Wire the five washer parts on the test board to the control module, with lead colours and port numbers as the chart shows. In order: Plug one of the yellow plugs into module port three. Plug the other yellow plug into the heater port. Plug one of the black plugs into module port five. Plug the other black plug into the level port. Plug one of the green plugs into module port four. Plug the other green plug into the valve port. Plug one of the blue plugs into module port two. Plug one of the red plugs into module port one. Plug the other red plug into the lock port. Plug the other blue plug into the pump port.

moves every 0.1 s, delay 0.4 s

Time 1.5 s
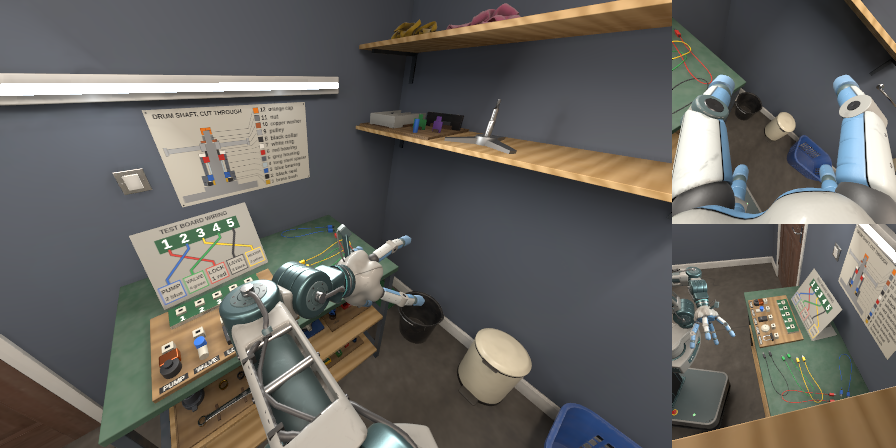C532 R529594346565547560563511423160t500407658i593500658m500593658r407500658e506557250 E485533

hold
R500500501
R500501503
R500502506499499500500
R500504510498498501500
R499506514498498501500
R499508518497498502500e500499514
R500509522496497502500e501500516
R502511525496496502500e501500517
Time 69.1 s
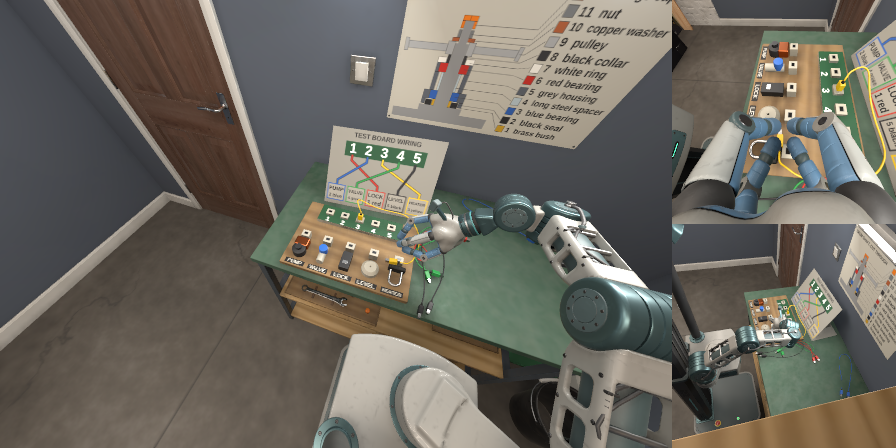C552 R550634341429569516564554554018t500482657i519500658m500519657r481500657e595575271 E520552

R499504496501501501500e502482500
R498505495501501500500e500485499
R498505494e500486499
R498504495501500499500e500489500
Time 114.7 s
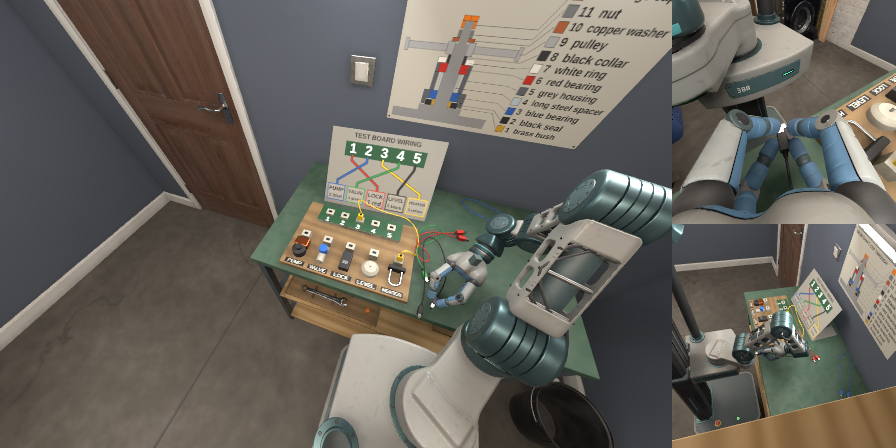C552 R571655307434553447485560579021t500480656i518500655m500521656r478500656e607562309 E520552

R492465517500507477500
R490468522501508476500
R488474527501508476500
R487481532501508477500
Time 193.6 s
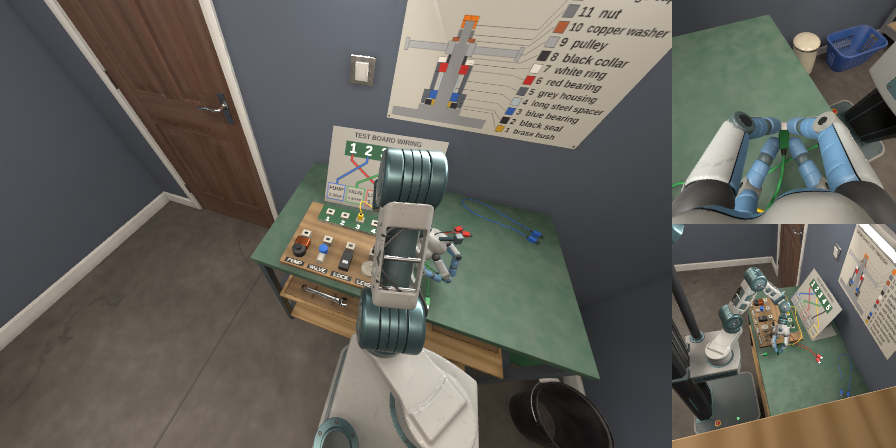C552 R582655326552570452416551482021t500481658i519500658m500520658r480500658e529558320 E520552

Rr511500495
R500498501500500501500
R498488503502499504500
R496476506505499508500m500491497e499484474
R494465508508498514500e501479462
R491461511510497518500r512500495
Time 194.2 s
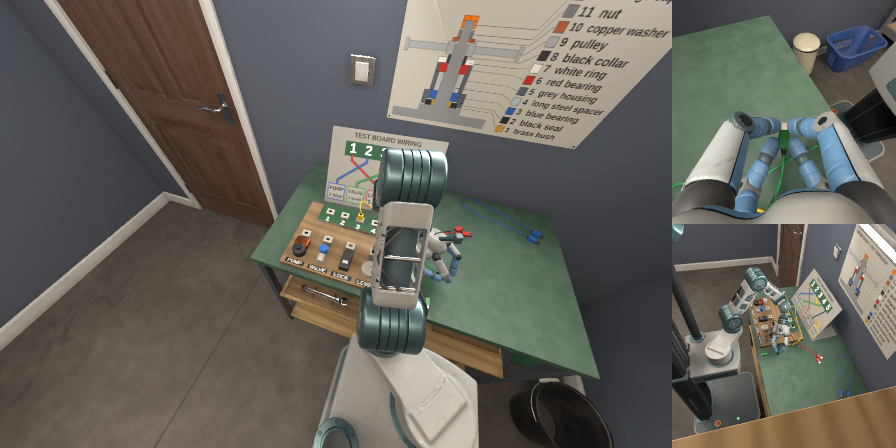C552 R582655326552570451416550482021t500481658i519500658m500520658r480500658e529558321 E520552

R488463516511497520500m500491496
R484467522512497521500m500490496
R479476528512497522500r512500494
R476485532513497522500
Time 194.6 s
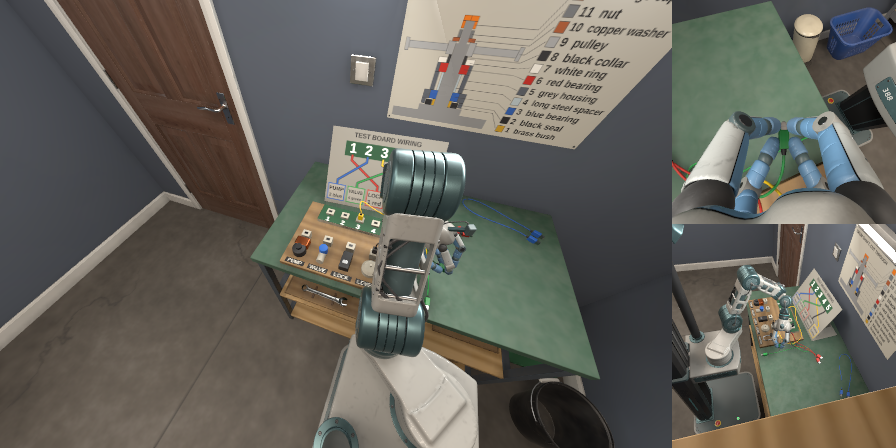C552 R580644329542581459409538483020t500481658i519500658m500520658r480500658e529552311 E520552

R475492534513496521500r513500494
R474497534514496521500m500490495
R474499534515496521500
R474500534515496521500m500489495
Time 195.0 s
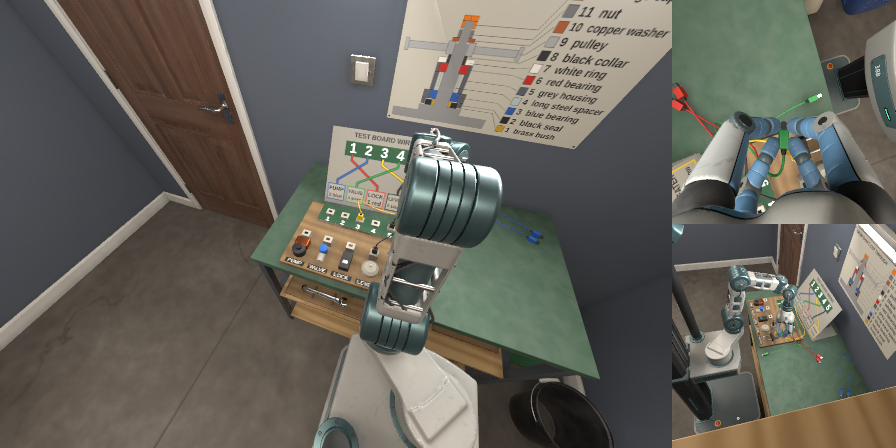C552 R571632340516596477402512483020t500481658i519500658m500520658r480500658e531546297 E520552

R473502534516496521500r513500493
R472504534516497522500
R473509533517497522500m500489495r514500493
R475516531517497521500
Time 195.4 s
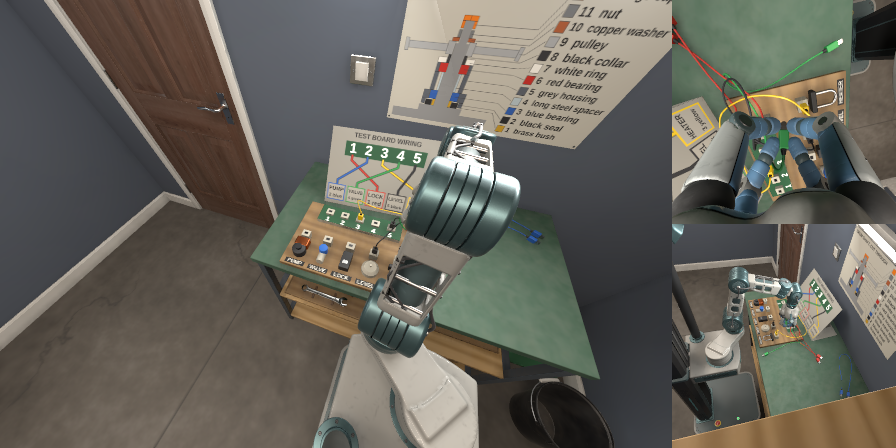C552 R559631355489599496404488476020t500481658i519500658m500520658r480500658e535546295 E520552

R479523526516497520500
R484527521514498517500
R489527514510499512500m500488495
R492523509505500506500
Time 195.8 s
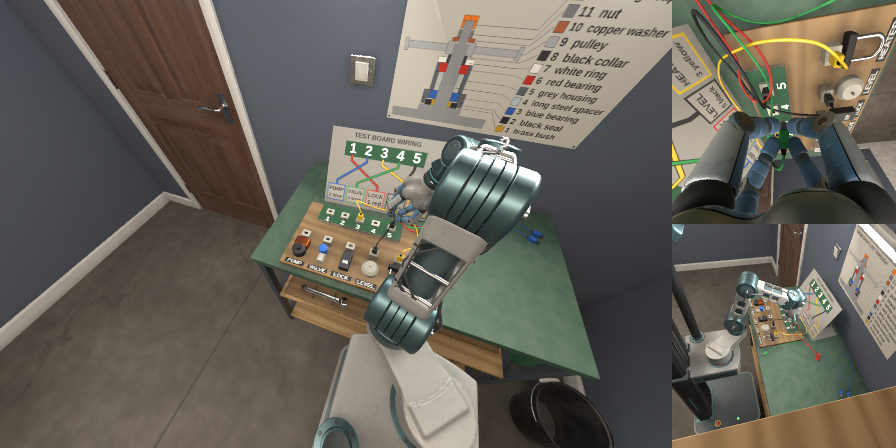C552 R547633370461591516412468466020t500481658i519500658m500520658r480500658e545548302 E520552

R496514504
R498505501501500501500m500488494r515500493
hold
Rt500501499
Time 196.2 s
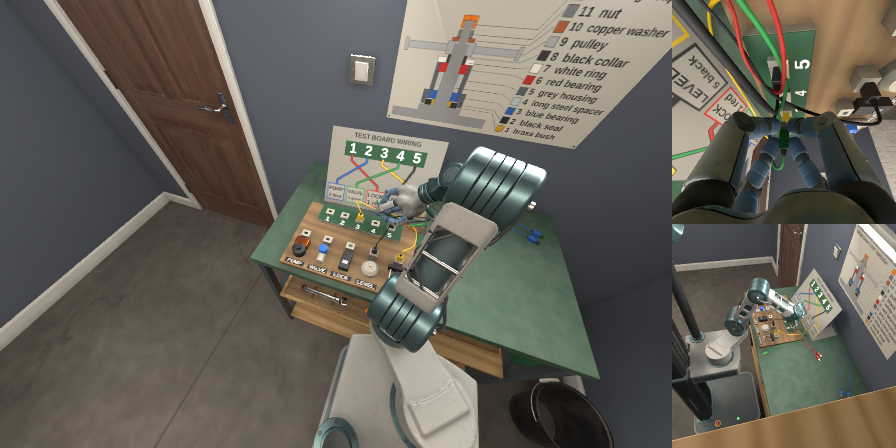C552 R540644378443577528421458457020t500481658i519500658m500520658r480500658e555553310 E520552

Rm500488494
hold
hold
R500509502498497501500t500499501
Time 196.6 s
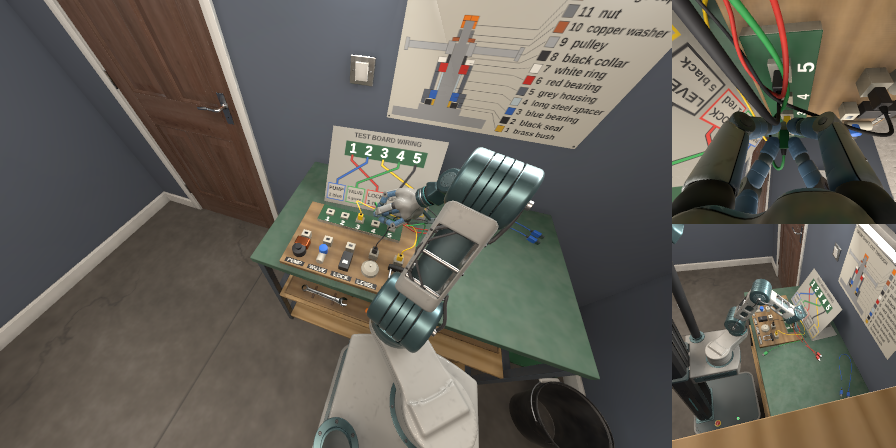C552 R539646379442576529421457456019t500481658i519500658m500519658r480500658e556555312 E520552

R500517503496494501500m500487495r516500493
R501519503496494501500m500487494
R501515501497496501500t500499500r516500492
R501510500
R501507500
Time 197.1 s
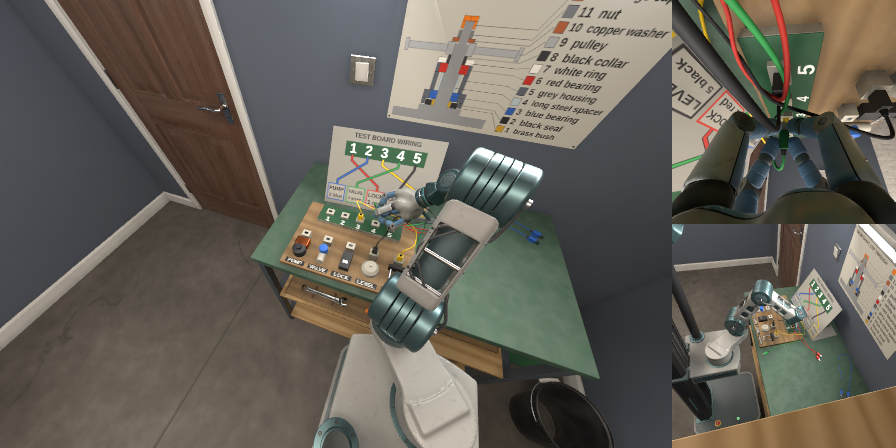C552 R539648379441576526423456455018t500482657i519500658m500519657r480500658e558556314 E520552

R500505500
R500505500t500499501m500486494
R501505500
R501506500r516500492
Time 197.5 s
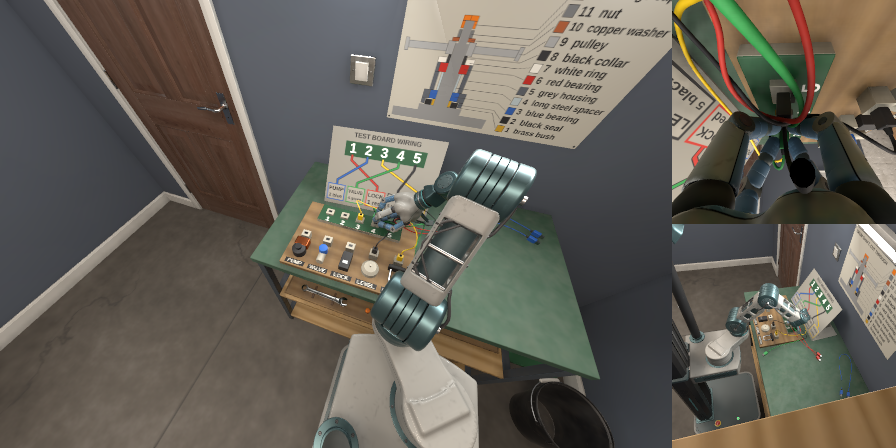C552 R540654379439577520425453453019t500482657i519500658m500520658r481500658e562560319 E520552

R500506500
hold
Ri501500500r517500492
Rt500499500m500486493
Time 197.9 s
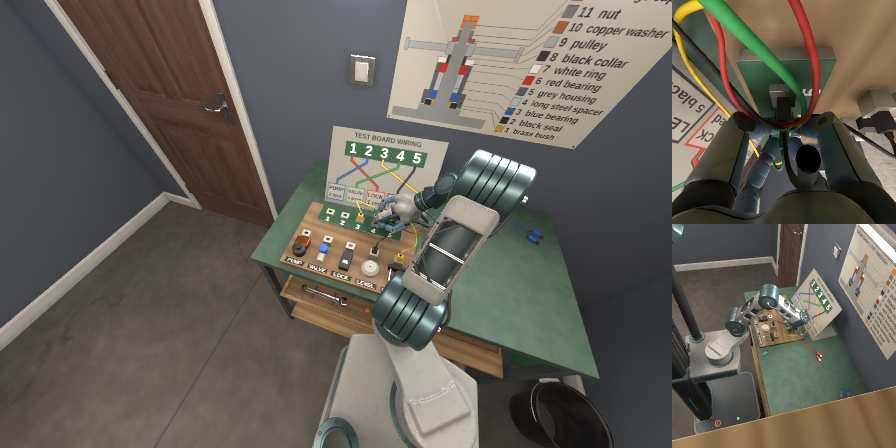C552 R540655380439576521426453452019t500481658i518500658m500519658r481500658e562561320 E520552

hold
Rm500485493
Rr517500491
R499501500
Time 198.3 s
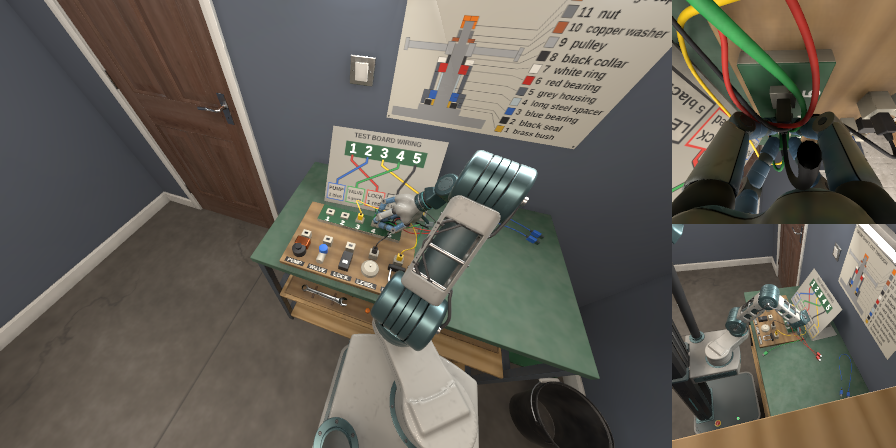C552 R540655379439576521426453452019t500481658i519500657m500519658r481500658e563561320 E520552

R498498501499500498500
R496496501498500495500
R495495501496500491500e477494495
R494495502496500489500
R494497503497500489500
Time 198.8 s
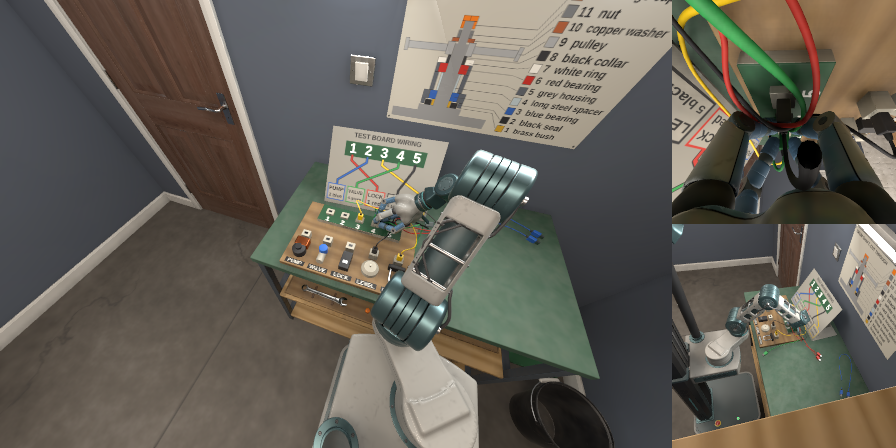C552 R540655379439576521426453453019t500481657i519500657m500519658r481500658e563561320 E520552

R498500502498500493500m500484493
R501503500
R502504500r518500491
R501504500
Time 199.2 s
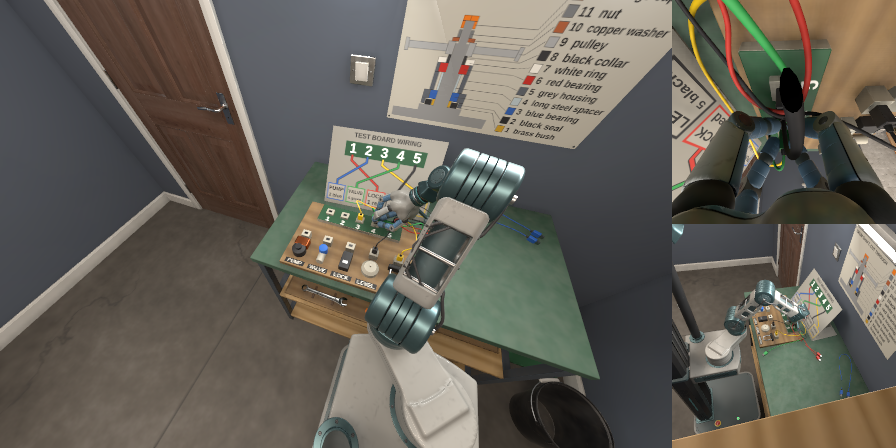C552 R539654380447583517421459454020t500481657i519500657m500519658r481500658e555558318 E520552

R501505499
R502506499
R504507499
R503507499
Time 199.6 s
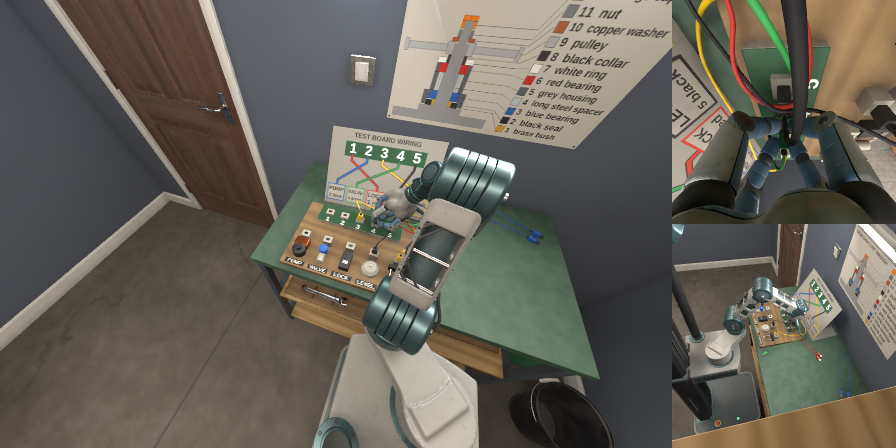C552 R539654380452587516419464455019t500481657i519500657m500519658r481500658e552557317 E520552

R501506499m500483492
R500505499t500500501
hold
Rr517500492
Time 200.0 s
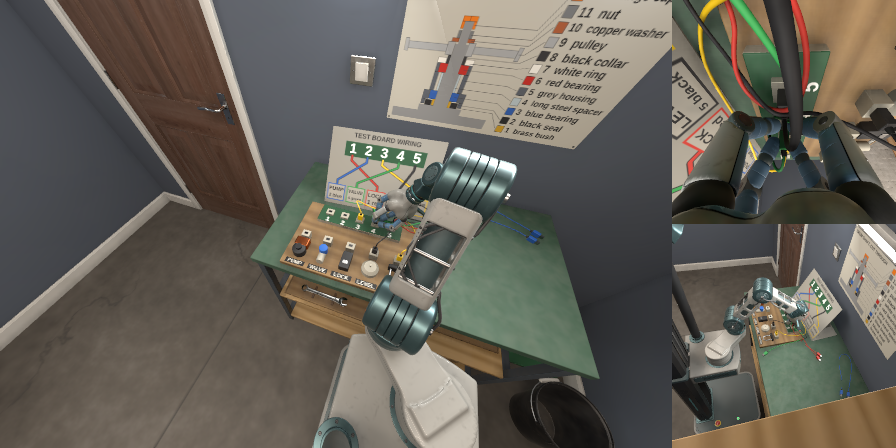C552 R540655380452586516419464455020t500481657i519500657m500520658r481500657e552558318 E520552

Rt500500499
hold
Rm500482491
hold
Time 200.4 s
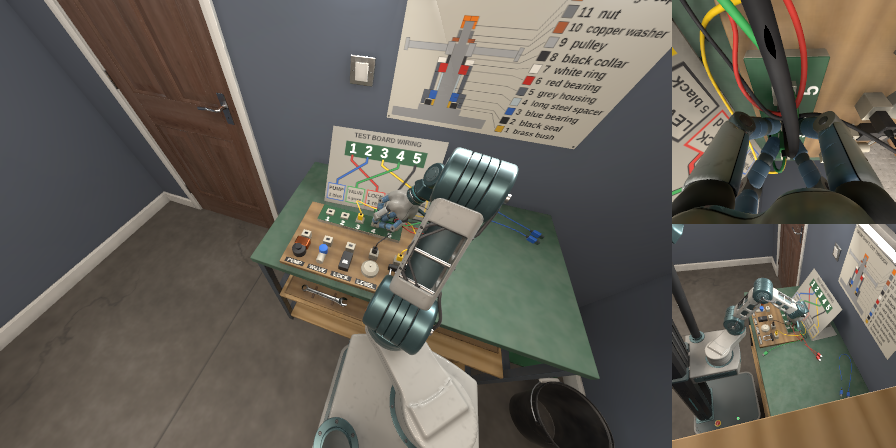C552 R540655380452586516419464455020t500481658i519500657m500520658r482500657e553558318 E520552

R499504500
R499499500
R500493500
R500487500t500500501r517500492
R500482499
R500483500m500481490
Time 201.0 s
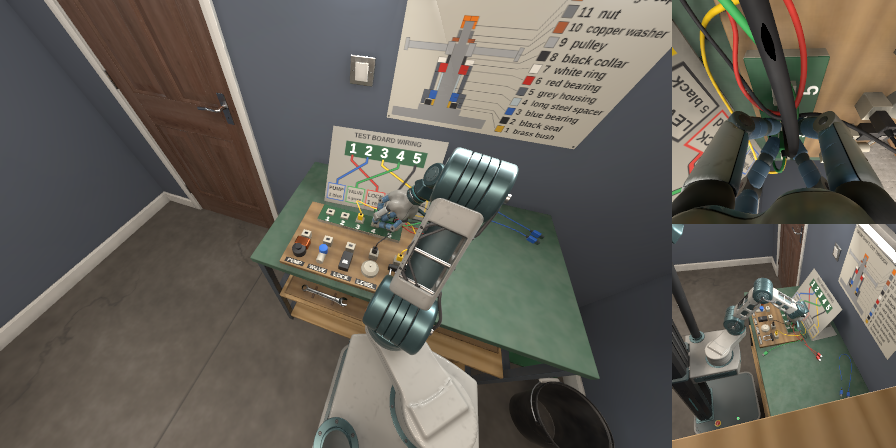C552 R540655380452586516419463455019t500481657i519500657m500520658r481500657e553558318 E520552

R501486500
R501491500
R500496500
R500499500
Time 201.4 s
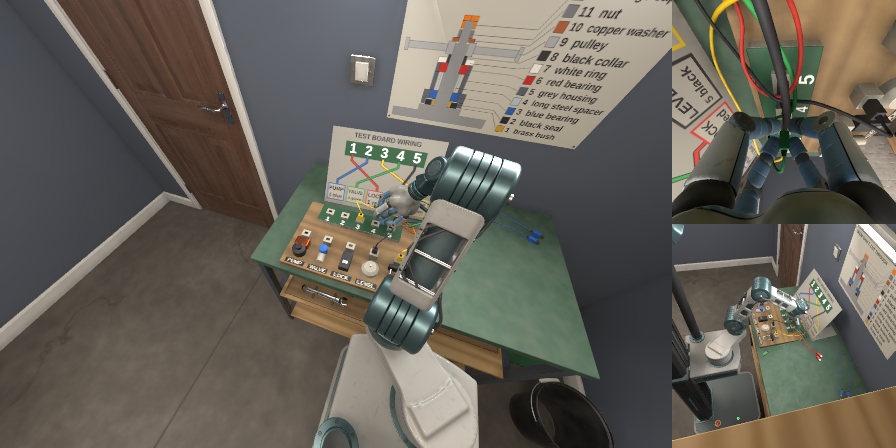C552 R540649379453587516418464455019t500481658i519500657m500520658r481500658e552556315 E520552

hold
R500500500
hold
hold
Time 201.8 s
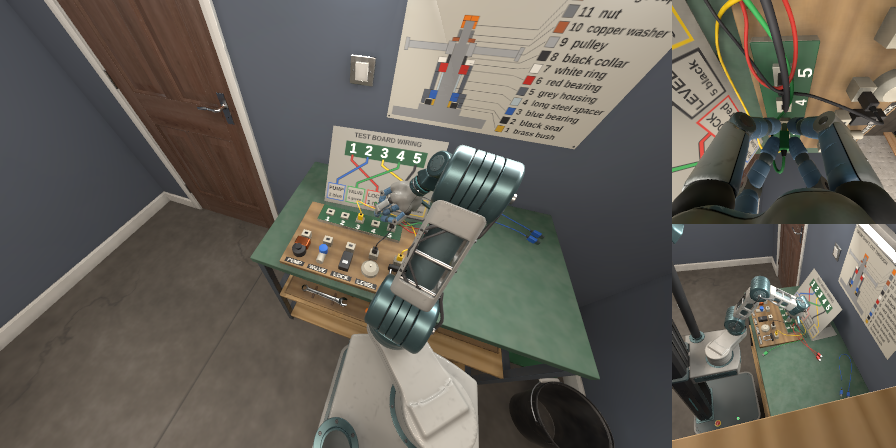C552 R540646379453587516418464455019t500481658i519500657m500519658r481500658e551555314 E520552

R499508500501498500500
R498516500501496499500m500480489
R498519500501496499500
R499516500
R501510499501499500500
R501506500
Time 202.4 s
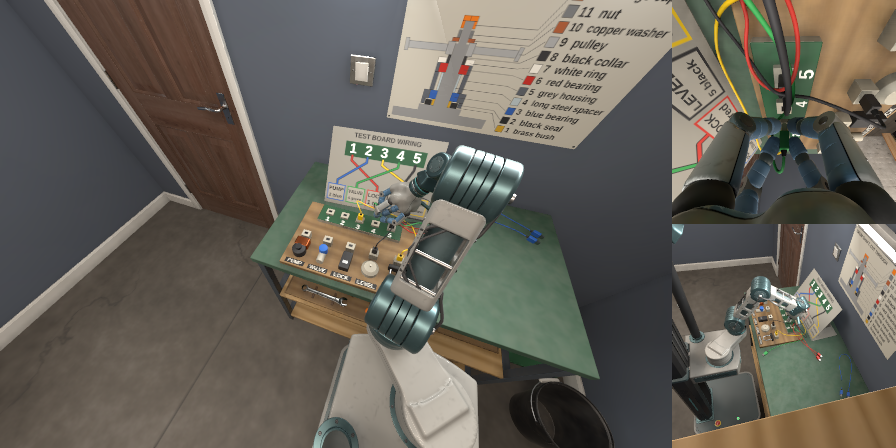C552 R540648379452587516419464453019t500481658i519500657m500519658r481500658e552555315 E520552

R501504500
R501504500
R501503500
R502504500
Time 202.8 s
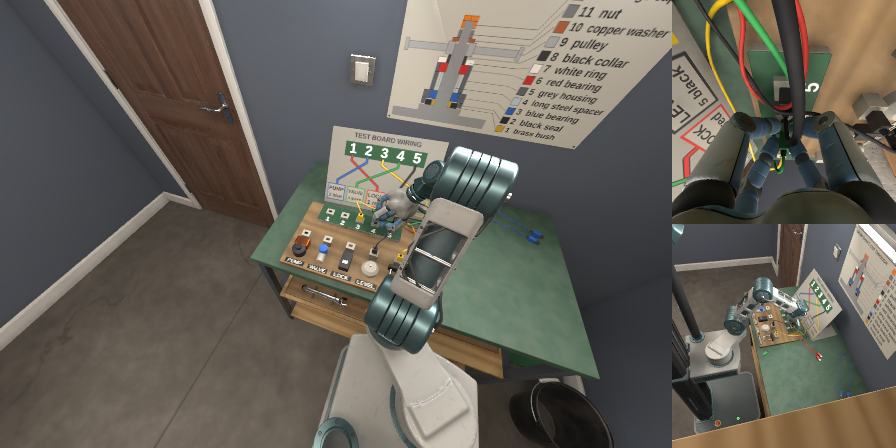C552 R539654379452587515421465450019t500481658i519500657m500519657r481500658e552557317 E520552

R501504499r518500491
Ri499500500
R500505499
hold
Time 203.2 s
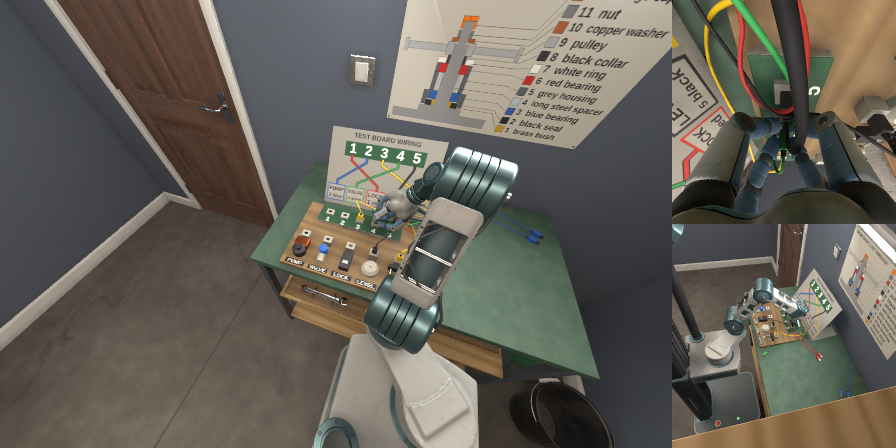C552 R540655379452586515421465450018t500481658i519500657m500519657r481500658e553558318 E520552

R500505500
hold
hold
R499505499499503499500r518500490
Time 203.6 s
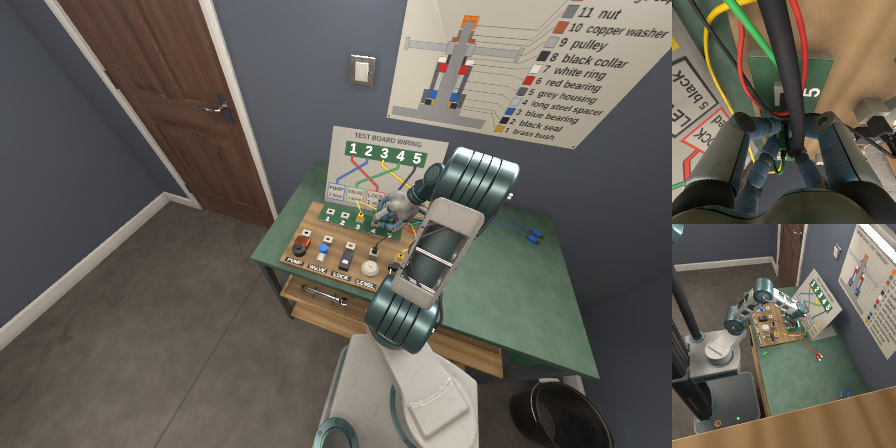C552 R540655379452586516421465450018t500481658i518500657m500519657r481500658e553558318 E520552

R499505499499505499500
R499505499499506499500i501500500m500481490
R499504499499506499500
R499504499499506499500
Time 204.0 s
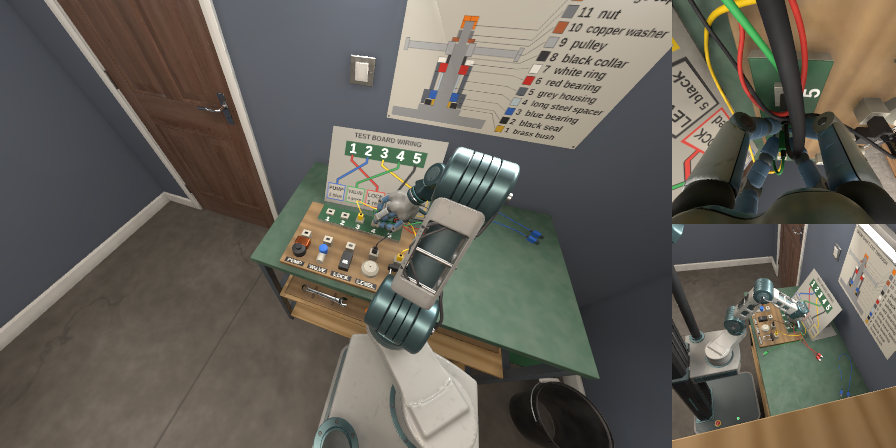C552 R540655379452586516421465450018t500481658i518500657m500519657r481500658e553558318 E520552

R499504499499505499500r519500490
Rm500482491
Rr520500490
hold
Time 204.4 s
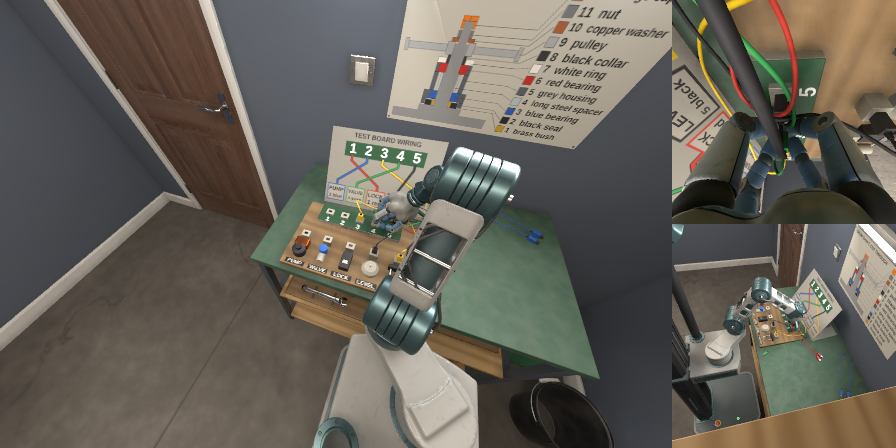C552 R540655379454586520417465457018t500481658i519500657m500518657r480500657e552556316 E520552

Rm500482492
Rr521500490
hold
Rm500483492
R499503501
R499501501
R500500500r522500489
Rm500483492
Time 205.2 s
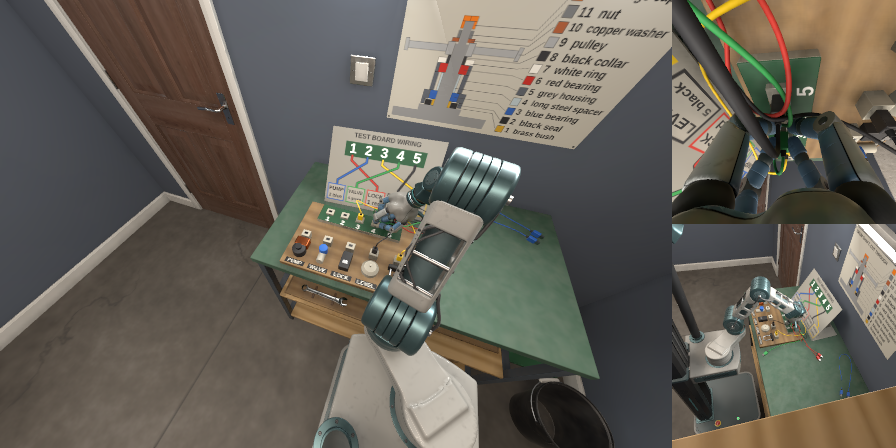C552 R540655379454586521415465459017t500481658i519500657m500518657r480500658e551556315 E520552

R501500499m500483492r522500489
R501499499r522500489
R501501499m500483492
R500502499
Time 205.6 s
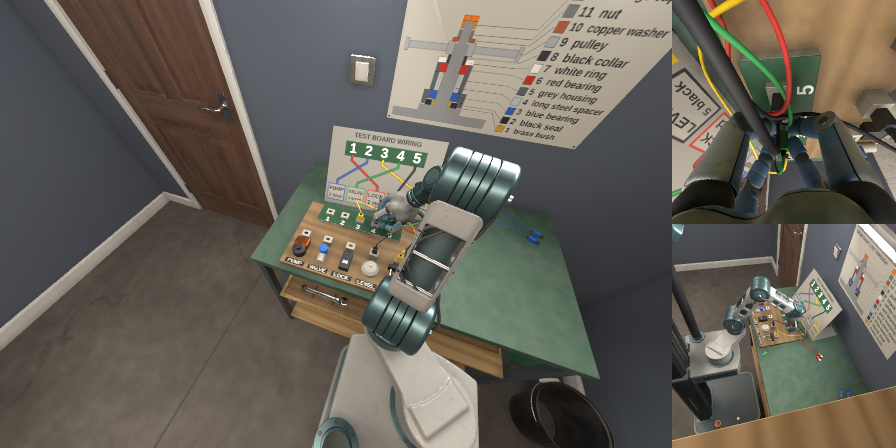C552 R540655378455587521415465460018t500481658i519500657m500518657r480500658e551556315 E520552

R500503499r522500488
R500504500
R500505500r523500488
Rm500484491
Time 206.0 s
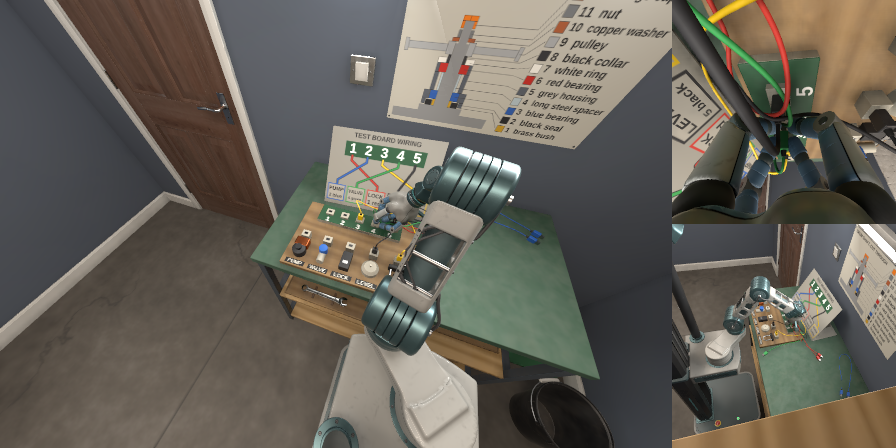C552 R541655378455587521415465460018t500481658i519500657m500518658r480500658e551556314 E520552

hold
hold
Rr523500488
R501505499
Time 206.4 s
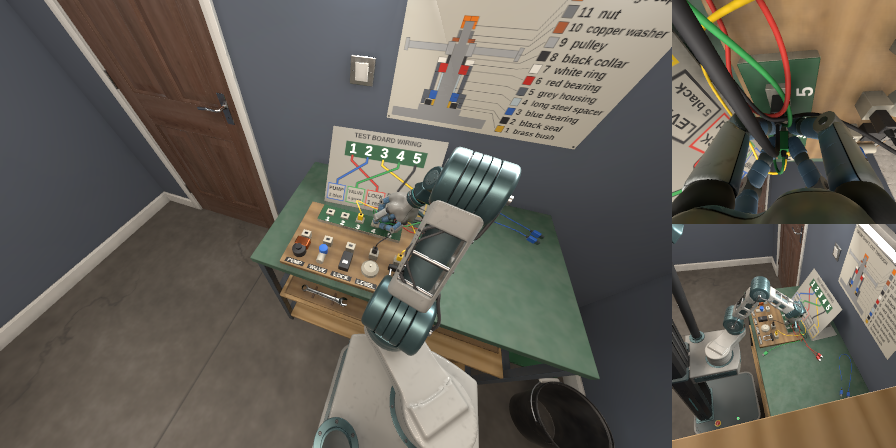C552 R540655378455587521415465459018t500481658i519500657m500518658r481500658e551556315 E520552

Rr523500487
hold
R500505500m500484492
hold
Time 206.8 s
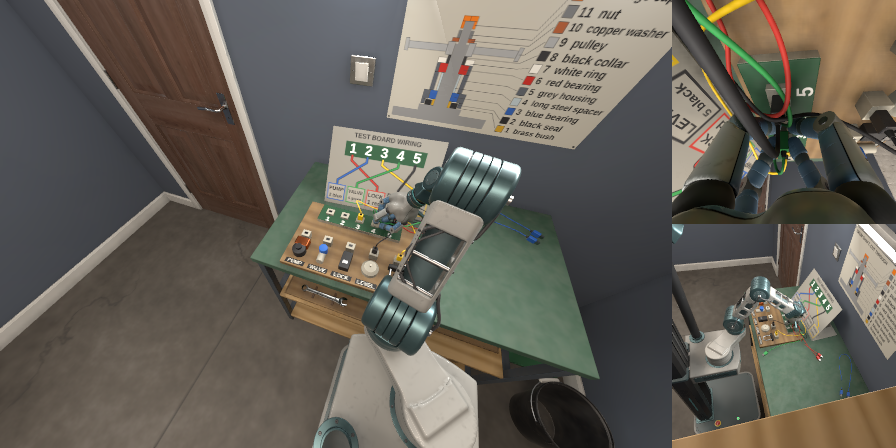C552 R541655378455587521415465459018t500481658i519500657m500519657r481500658e551556315 E520552

hold
Rm500483492
R500504499t500498500i502500500m500485493r521500488
R500501499r520500488
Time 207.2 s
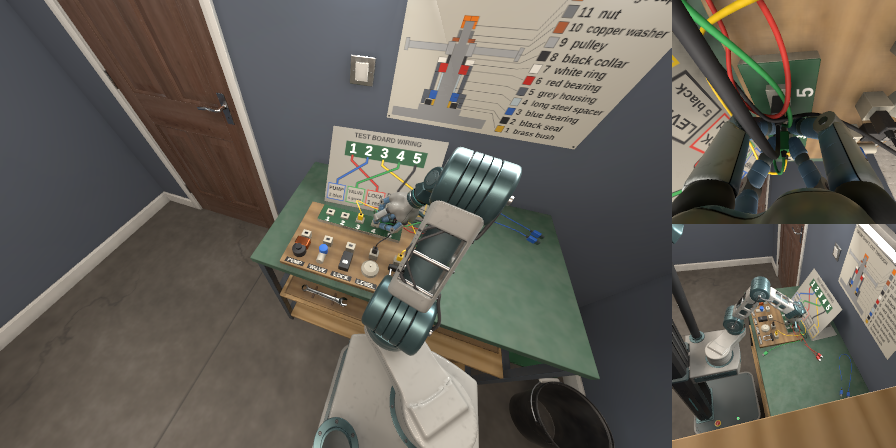C552 R541655378455587521415465459019t500481658i519500657m500519657r481500657e551556315 E520552

R499498500
R497496501499496500500m500486493
R496495503500493500500r519500489
R498498502500495500500r518500489
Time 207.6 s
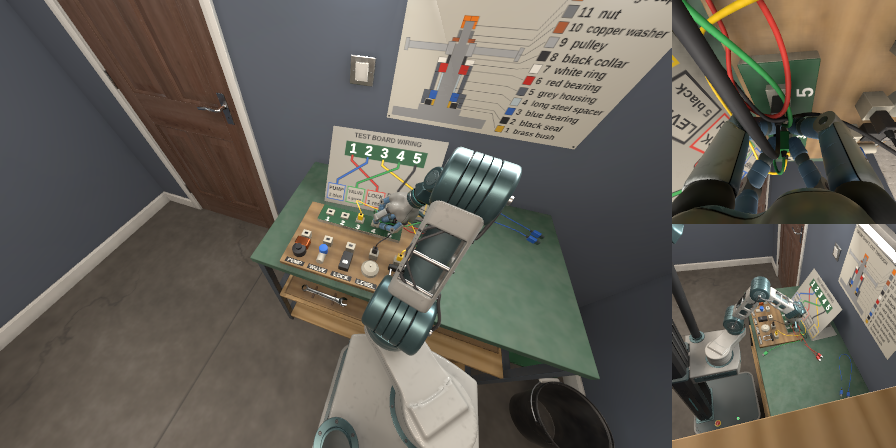C552 R541655378455587521415465460020t500481658i519500657m500519657r481500657e551556315 E520552

Rm500485492r517500490
R500501500r516500491
hold
R500502500r514500492
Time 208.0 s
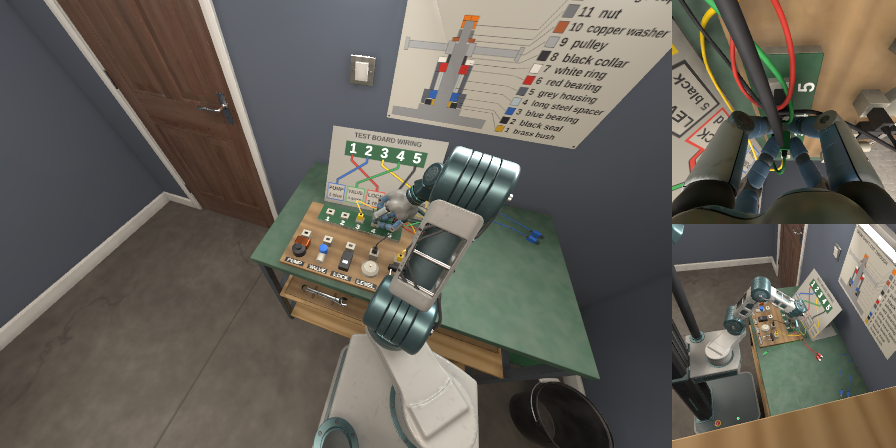C552 R540654379454587517418465455022t500479658i521500657m500521658r483500656e551556315 E520552

R500502500r514500493
R500503500r513500493
R501503500
R501503499m500484491r512500494
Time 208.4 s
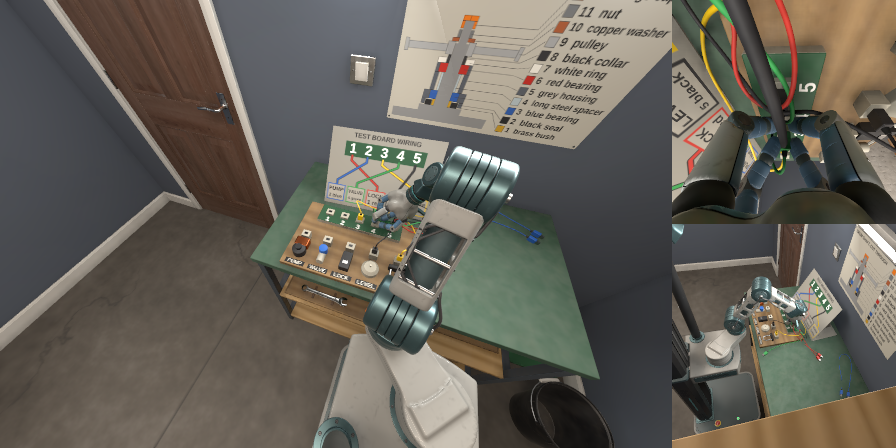C552 R539654379453587517418465454023t500479658i521500657m500521658r483500656e551556316 E520552

R501502499
R501502499r511500495
R502503499m500484492
R502503499r511500495
